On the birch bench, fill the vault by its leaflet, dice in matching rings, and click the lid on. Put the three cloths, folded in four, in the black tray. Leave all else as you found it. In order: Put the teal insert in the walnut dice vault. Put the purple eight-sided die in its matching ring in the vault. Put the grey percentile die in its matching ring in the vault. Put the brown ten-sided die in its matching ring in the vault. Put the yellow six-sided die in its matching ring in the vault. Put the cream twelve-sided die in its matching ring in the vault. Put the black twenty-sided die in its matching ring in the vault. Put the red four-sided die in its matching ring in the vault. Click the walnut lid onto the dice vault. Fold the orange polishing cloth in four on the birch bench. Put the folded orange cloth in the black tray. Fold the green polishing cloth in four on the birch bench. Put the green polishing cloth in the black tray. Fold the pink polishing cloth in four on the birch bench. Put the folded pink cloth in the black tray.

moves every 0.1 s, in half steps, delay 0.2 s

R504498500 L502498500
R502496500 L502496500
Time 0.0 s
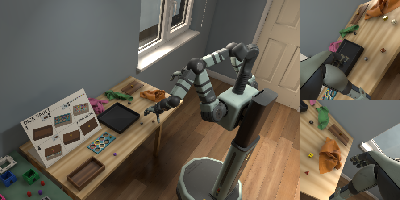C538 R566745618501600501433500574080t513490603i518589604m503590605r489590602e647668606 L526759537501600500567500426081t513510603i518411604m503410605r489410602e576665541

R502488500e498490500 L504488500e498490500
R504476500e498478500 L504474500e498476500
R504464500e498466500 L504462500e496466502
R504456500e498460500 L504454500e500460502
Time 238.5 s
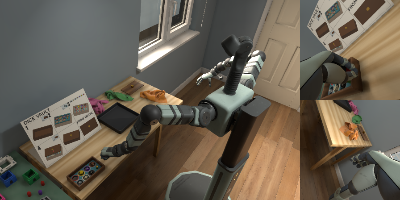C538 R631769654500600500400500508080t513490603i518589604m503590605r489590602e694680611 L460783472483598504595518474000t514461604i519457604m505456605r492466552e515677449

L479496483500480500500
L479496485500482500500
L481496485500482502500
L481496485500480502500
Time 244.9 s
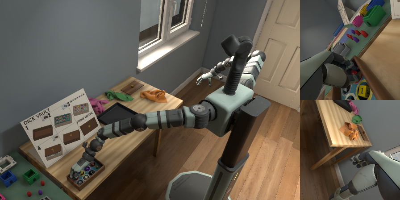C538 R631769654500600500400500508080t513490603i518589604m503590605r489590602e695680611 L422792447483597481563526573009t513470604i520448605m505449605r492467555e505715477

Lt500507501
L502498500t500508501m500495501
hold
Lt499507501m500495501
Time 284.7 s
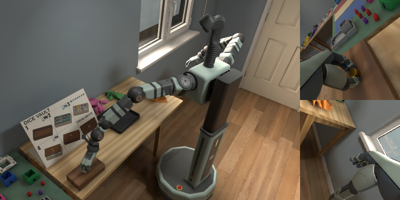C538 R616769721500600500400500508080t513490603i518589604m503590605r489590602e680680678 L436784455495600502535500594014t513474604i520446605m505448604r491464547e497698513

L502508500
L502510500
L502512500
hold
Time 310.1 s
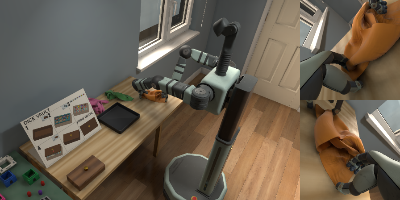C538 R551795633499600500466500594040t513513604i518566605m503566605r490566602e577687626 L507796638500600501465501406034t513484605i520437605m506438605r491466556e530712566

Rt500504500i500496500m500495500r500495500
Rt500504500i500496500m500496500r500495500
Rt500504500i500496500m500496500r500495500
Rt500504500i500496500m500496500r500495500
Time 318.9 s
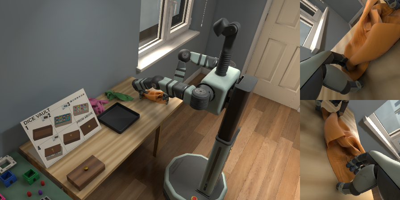C538 R552795627497600506466493594039t512513604i518565606m503565605r489565602e574691620 L507796638500600501465501406034t513484605i520437605m505438606r491466556e530712566

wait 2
R502504499 Lm500500501
R502506499499500498500t502501501
hold
R502504499497500500500t502501500
R502506499496500498500
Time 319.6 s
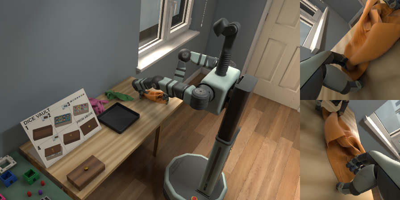C538 R553795627498600505466494594039t512513605i518565606m503565605r489565602e575691621 L507796638500600501465501406034t513484605i520437605m505437605r491466556e530712566

hold
hold
R502504499
hold
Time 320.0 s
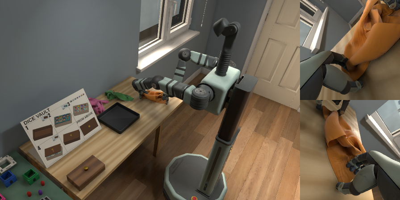C538 R553796627499600503466497594039t512513604i518565606m503565605r489565602e575691622 L507796638500600501465501406034t513484605i520437605m505438605r491466556e530712566

Ri500501499
Lm500500499
hold
Rm501501500
Rt501502500i500499500m500498500r500498500 Lm500500501
R502504499498502501500t500505500i500495501m500495500r500495500 Lm500500501
Rt500509500i500492500m500491500r500491500
R502504499497500500500t501512500i500490500m500489500r500490500
Rt501512500i500495500m500495500r500495500
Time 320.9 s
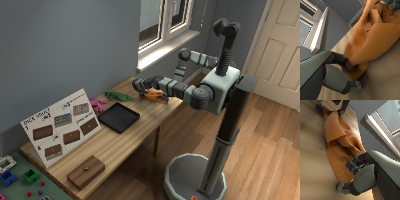C538 R552796627499600503467497594038t512513604i518564605m503564605r489563602e575691622 L507796638500600501465501406034t513484605i520437605m505438605r491466556e530712566

R503506500500500500500t500505500i500496500m500495500r500495500
Rt500504500i500496500
Rt500506499i500497500m500499500r500496500
Rt501518495i500492498m500496499r500496500
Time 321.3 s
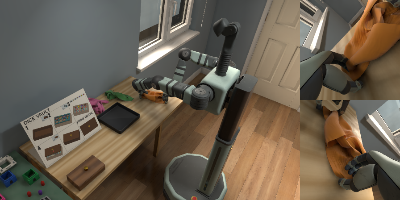C538 R552796627499600502467498594020t513522605i518556605m503555605r489555602e575690623 L507796638500600501465501406034t513484605i520437605m505438605r491466556e530712566

R503504500t503528489i499487495m500493497r500496500
Rt503525489i499487495m500492497r500497500
R503502498t502513494i500492497r500497500
Rt502509496i500493498m500497499
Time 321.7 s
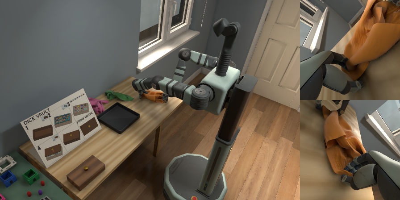C538 R552796627499600502467498594001t513536602i517548604m503550604r489549602e575690623 L507796638500600501465501406033t513484605i520437605m505438605r491466556e530712566

Rt501506498i500495499m500498500
Rt500502499i500496499r500498500
R502500499t500502500
Rt501508497i500493498m501496499 Lm501499500
R503500498
Rt501509497
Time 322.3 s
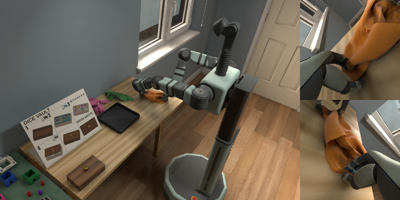C538 R552796627499600502467498594000t513536602i518548604m503548604r489545602e575691623 L507796638500600501465501406033t513484605i520438605m505438605r491466556e530712566

Rm500496499r500499500
Ri499493498
Rt501510496i499492497 Lm499500500
Rm500495498r500499500
hold
R503500498
R503494498500496500500 L503494498
R506488498500492500500 L503488498
R507480500498486501500 L505482497498500501500
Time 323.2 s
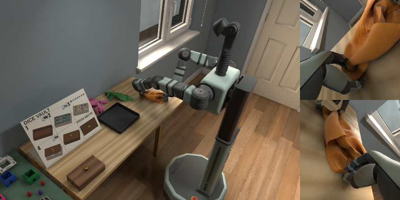C538 R552796627499600502467498594000t513536602i517548605m503548605r489544602e575690623 L507796638500600501465501406034t513484605i520438605m505438605r491466556e530712566

R512476499497484500500 L507480495
R516476501499482498500 L505478497
R518480502500482500500 L504478495499500498500
R520482503500482500500 L505478494
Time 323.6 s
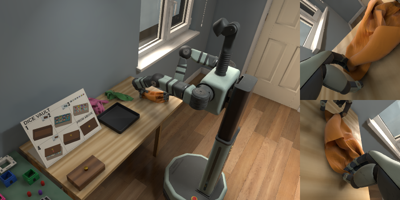C538 R554792627499600501458499591000t513536602i517548605m503547605r489544602e576686624 L507793637500600500465500406034t513484605i520438605m505437605r491466556e530708567

R520482503500482500500 L507480493500498500500
R521482502498482501500 L509482491500496500500
R521482502497482500500 L508482490500496500500
R521482502499482498500 L508480490500496500500
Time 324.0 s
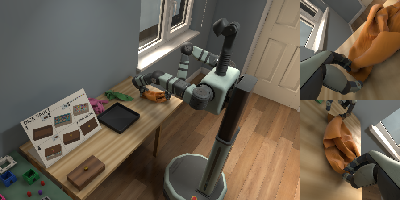C538 R557788628500600501447499585000t513536602i517548605m503547605r489544602e579681627 L508789637500600500466500406034t513484605i520438605m505437605r491466556e530702567

R520482501500482500500 L508482490500496500500
R516486501498486501500i500491497 L508486490
R511490502498490501500 L507490493500498500500
L505494497
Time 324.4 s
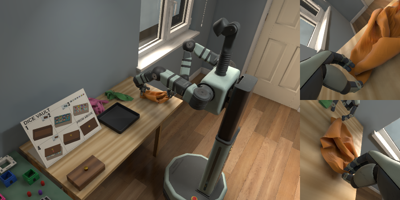C538 R561785628500600500436500577000t513536602i517548605m503547604r489544602e582676630 L509786635500600500469500405034t513484605i520438605m505437605r491466556e530695567

R503498498t501511496r500499500
hold
hold
hold
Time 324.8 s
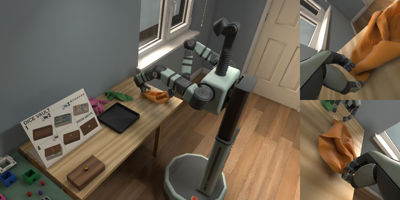C538 R563784629500600500432500574000t514536603i518548605m503547604r489543602e583675632 L509784634500600499470500405034t513484605i520438605m505437605r491466556e531693567

R498486504501496502500 L500492490501498502500
R493470507501490502500m500495498 L499486481503494500500
R486454512502484503500 L499482471504492499500
R483446514504480502500t501511495 L499478467504490499500
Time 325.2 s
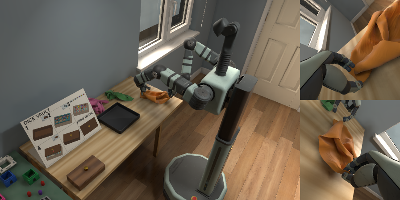C538 R562783629500600500432500573000t514536603i518548605m503547605r489543602e584674633 L509784633500600500470500405034t513484605i520438605m505437605r491466556e531692566

R482440515504478502500i499490496 L496476463504490499500
R479440515502478503500 L496476463504490499500
R479440515503480505500 L496478463506490498500
R480440517503482505500 L498476465507490500500
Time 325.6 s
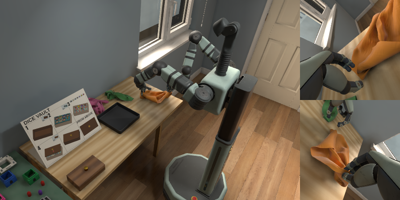C538 R559772632498600502422498563000t514536603i518548605m503547605r489543602e593664639 L508780627500600503477503403034t513484605i520438605m505437605r491466556e530684563

R480442514503484505500 L499478464507492500500
R479442515502488506500 L501476463507492500500
R479442515502490506500 L501478463509490499500
R479440515505490507500 L501478463509490499500
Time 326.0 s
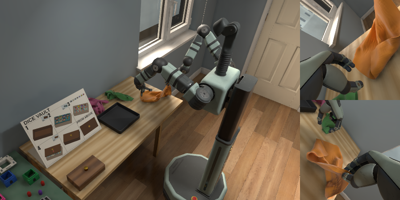C538 R554760636495600504415494552000t514536603i517548605m503546605r489543602e606656646 L508775620500600508484508402034t513484605i520438605m505437605r491466556e529677558

R479440515505492507500 L502478464509492499500
R479440515503494508500 L504478463509490499500
R478442513503494508500e538492512 L505478465510490500500
R478442513503494508500e534494510 L505480465510492500500
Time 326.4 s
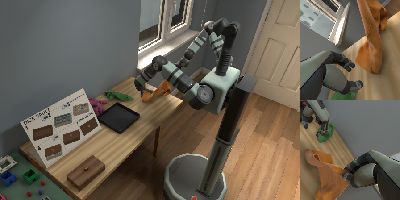C538 R549747640490599505412489546000t514536603i517548605m503546605r489543602e616650648 L507771613500599514491514401034t513484605i520438605m505437605r491466556e528671552

R479442515503494508500e532492507 L505480465510492500500
R479440515503492508500e529490504 L506478464512492499500
R479442515505492507500e525492504 L506478464512492499500
R478442513505494507500e521494502 L506478464512492499500
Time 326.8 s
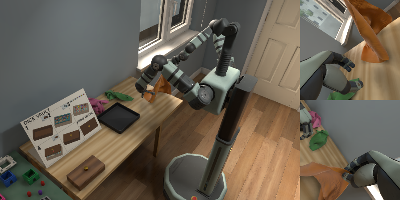C538 R543735643485599507411483542000t514536603i517548605m503546605r489543602e624648650 L508766606499598522497522402034t513484605i520438605m505437605r491466556e527666546

R479442512504494509500 L508480465512490499500
R480444514503494508500 L506482467510490500500
R485454513502496506500 L505484472507494500500
R489468508502498503500 L505488479506496498500
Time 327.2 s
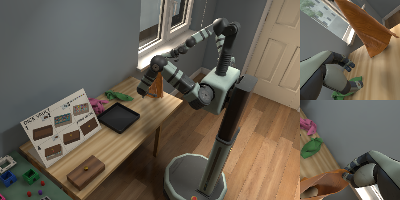C538 R538723646479597509410478536000t514536603i517548605m503546605r489543602e630646650 L509762599498595530504530405034t513484605i520438605m505437605r491466556e525663538

R495482503502498503500
L502498496
R504500499500500500500
hold
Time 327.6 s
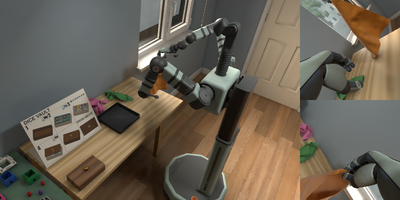C538 R535716648476597510409474534000t514536603i517548605m503546605r489543602e632645650 L510759594497594534508534406034t513484605i520438605m505437605r491466556e524662533

hold
R502498499
hold
hold
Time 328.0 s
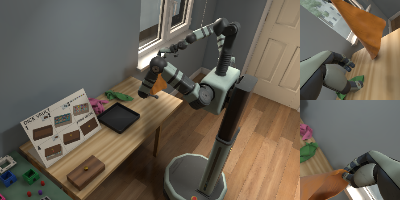C538 R536716648476597510409474534000t514536603i517548605m503546605r489543602e632645650 L510759594497594534508534406034t513484605i520438605m505437605r491466556e524662533

hold
hold
hold
hold
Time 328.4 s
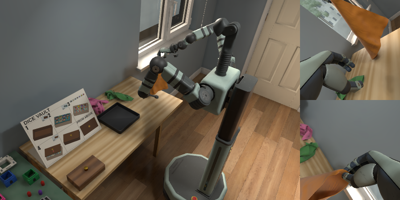C538 R535716648476597510409474534000t514536603i517548605m503546605r489543602e632645650 L510759594497594534508534406034t513484605i520438605m505437605r491466556e524662533

hold
hold
hold
hold
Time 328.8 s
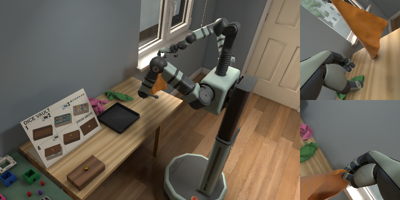C538 R535716648476597510409474534000t514536603i517548605m503546605r489543602e632645650 L510759594497594534508534406034t513484605i520438605m505437605r491466556e524662533

hold
hold
hold
hold
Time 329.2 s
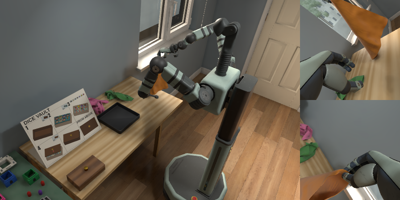C538 R535716648476597510409474534000t514536603i517548605m503546605r489543602e632645650 L510759594497594534508534406034t513484605i520438605m505437605r491466556e524662533

hold
hold
hold
hold
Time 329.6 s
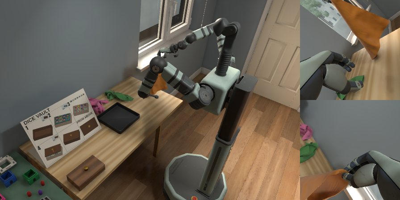C538 R535716648476597510409474534000t514536603i517548605m503546605r489543602e632645650 L510759594497594534508534406034t513484605i520438605m505437605r491466556e524662533

hold
hold
hold
hold
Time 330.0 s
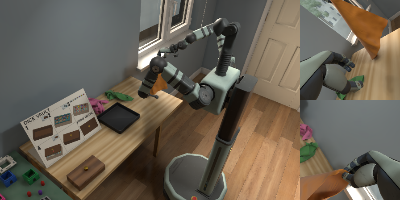C538 R535716648476597510409474534000t514536603i517548605m503546605r489543602e632645650 L510759594497594534508534406034t513484605i520438605m505437605r491466556e524662533

hold
hold
hold
hold
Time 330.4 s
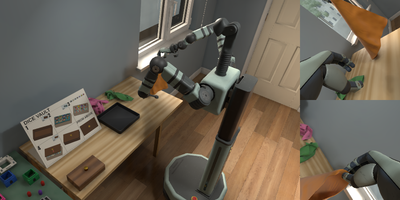C538 R535716648476597510409474534000t514536603i517548605m503546605r489543602e632645650 L510759594497594534508534406034t513484605i520438605m505437605r491466556e524662533

hold
hold
hold
hold
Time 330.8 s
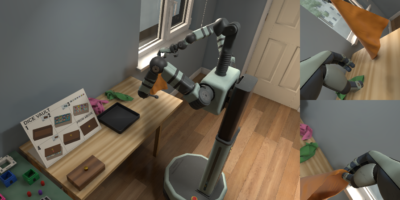C538 R535716648476597510409474534000t514536603i517548605m503546605r489543602e632645650 L510759594497594534508534406034t513484605i520438605m505437605r491466556e524662533

Le491504477
Le483510448
Le479516432
Le479522432
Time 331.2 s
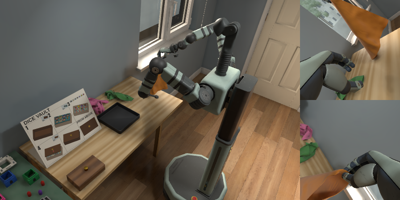C538 R536716648476597509409474534000t514536603i517548605m503546605r489543602e632645650 L510759595498594534508534406034t513484605i520438605m505437605r491466556e524662531

Le480528433
Le482534437
Le485538440
Lt500501500i500499500m500499500e488540445
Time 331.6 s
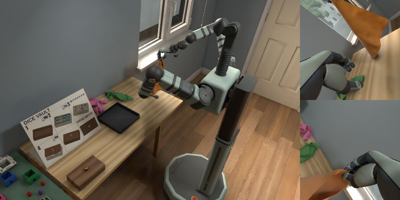C538 R535716648476597510409474534000t514536603i517548605m503546605r489543602e632645650 L510759594497594534508534406034t513484605i520438605m505437605r491466556e520666517

R500498500500502500500 L504498499500496497500t500503500i500497500m500497500e492532464
R498496501500506500500 L510496500501490492500
R497496502499512498500 L515492504502482486500
R496496505499516498500 L518492505502476482500
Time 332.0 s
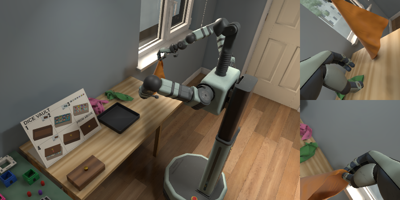C538 R535715648476597510410474535000t514536603i517548605m503546605r489543602e632645650 L510759594498594534510534407037t512485605i520436605m505436605r491466556e517674505

R496494505499516498500 L519492506505474479500
R495492503498516501500 L521492505505474479500
R495492503500518500500 L520494503504476478500
R495494506499518498500 L521492505504476478500
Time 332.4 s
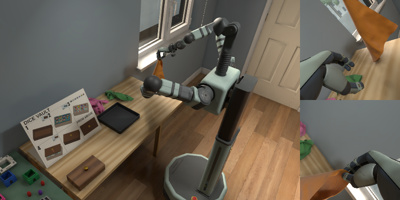C538 R534715649479597511414476545000t514536603i517548605m503546605r489543602e628644646 L514758596505593537531534411039t512486605i520435605m505435605r491466556e517674504

R493494505499516498500 L521492505502474479500
R493496505499516498500 L519492506502474479500
R496494505499518498500 L521492505505474479500
R496494505499518498500 L521492505505474479500
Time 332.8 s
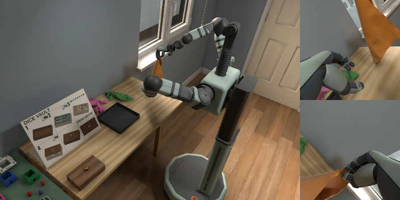C538 R532713650481597513420477555000t514536603i517548605m503546605r489543602e624642642 L518756597513591540552529419039t512486605i520435605m505435605r491466556e518673505

R495494503500516500500 L521494505505476479500
R495494506499516498500 L521494505505476479500
R495494506499516498500 L519494506507474483500
R495494506499516498500 L517494507511474485500
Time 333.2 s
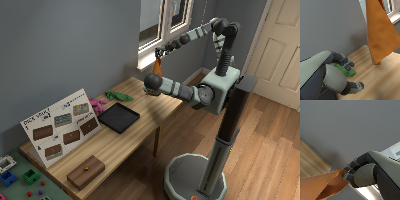C538 R531713651483597515427478565000t513536603i517548605m503546605r489543602e619641637 L522755598519586547570522432039t512486605i520435605m505435605r491466556e518672507

R495494506499518498500 L517498507514474485500
R495494506499518498500 L517496507515474487500
R493496505499516498500 L516498506516474489500
R495494506500516500500 L517498507518474490500
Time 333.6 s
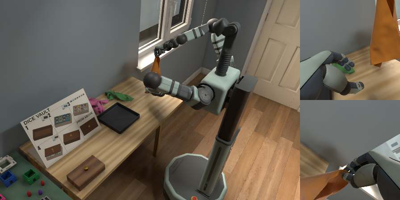C538 R529711653486598515436479574000t513536603i517548605m503546605r489543602e615641633 L525754600519580557584518448039t512486605i520435605m505435605r491466556e517672511

R496494505500518500500 L519498509518474490500
R497494507499518498500 L519498509518474487500
R495494506499516498500 L516498509518474487500e488538521
R495494506499516498500 L519498509516474489500e484558509
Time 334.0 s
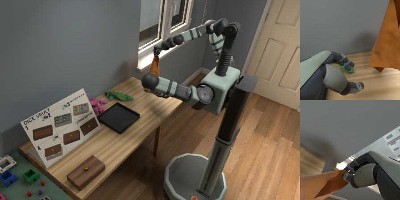C538 R527710654489598516446480582000t513536603i517548605m503546605r489543602e610642629 L528754602513571570593515468039t512486605i520435605m505435605r491466556e515677516

R495494506499518498500 L519498509516474489500e481590491
R495494506497518500500 L516496509519474489500e484596494
R493494505499516498500 L515498507516474489500e494574509
R496494505500516500500 L519496509516474489500
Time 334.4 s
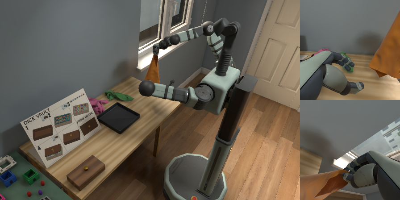C538 R526709655492598516456482588000t513536603i517548605m503546605r489543602e605644625 L531753604504560580599509488039t512486605i520435605m505435605r491466556e512690517

R499494506500514500500 L516498509513478491500
R501496504500510500500 L513498508511484495500
L508498504507492495500
R503498500500502500500 L506498501
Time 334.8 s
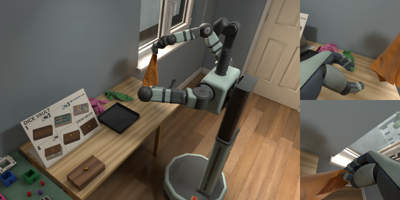C538 R524708656494598516466483592000t513536603i517548605m503546605r489543602e600645622 L533752606494552585600502506039t512486605i520435605m505435605r491466556e511702521

L504498499
hold
hold
hold
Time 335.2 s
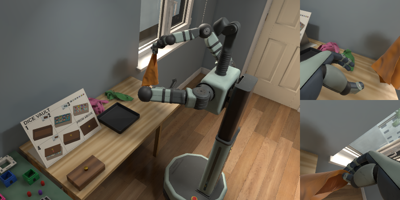C538 R524708656494598516467483593000t513536603i517548605m503546605r489543602e599646621 L534752606493550586600500508039t512486605i520435605m505435605r491466556e511704523

hold
hold
hold
hold
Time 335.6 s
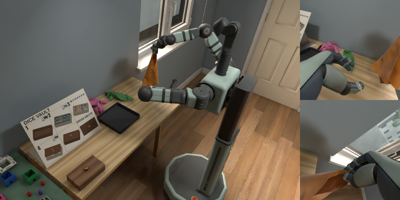C538 R524708656494598516467483593000t513536603i517548605m503546605r489543602e599646621 L534752606493550586600500508039t512486605i520435605m505435605r491466556e511704523

hold
hold
hold
L501500502
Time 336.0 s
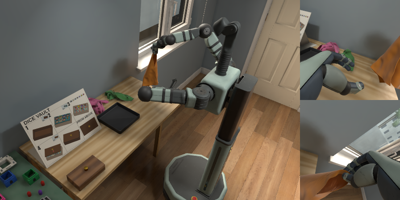C538 R524708656494598516467483593000t513536603i517548605m503546605r489543602e599646621 L534752606493550586600500508039t512486605i520435605m505435605r491466556e511704523

hold
hold
hold
hold
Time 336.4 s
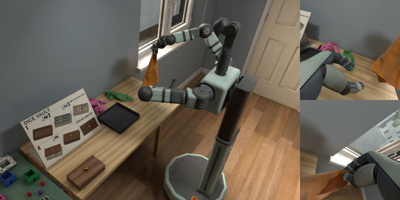C538 R524708656494598516467483593000t513536603i517548605m503546605r489543602e599646621 L533752607493550586600500508039t512486605i520435605m505435605r491466556e511704523

hold
hold
hold
hold
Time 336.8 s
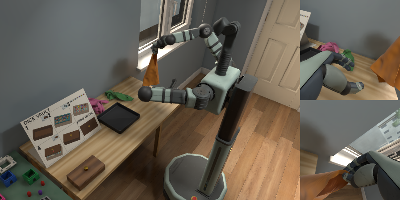C538 R524708656494598516467483593000t513536603i517548605m503546605r489543602e599646621 L533752607493550586600500508039t512486605i520435605m505435605r491466556e511704523

hold
hold
hold
hold
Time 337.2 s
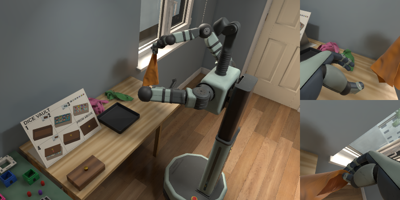C538 R524708656494598516467483593000t513536603i517548605m503546605r489543602e599646621 L533752607493550586600500508039t512486605i520435605m505435605r491466556e511704523

hold
hold
hold
hold
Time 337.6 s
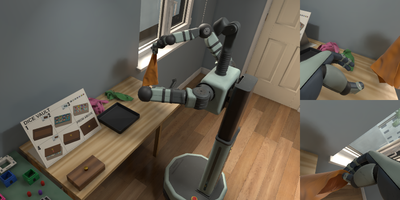C538 R524708656494598516467483593000t513536603i517548605m503546605r489543602e599646621 L533752607493550586600500508039t512486605i520435605m505435605r491466556e511704523

hold
hold
hold
hold
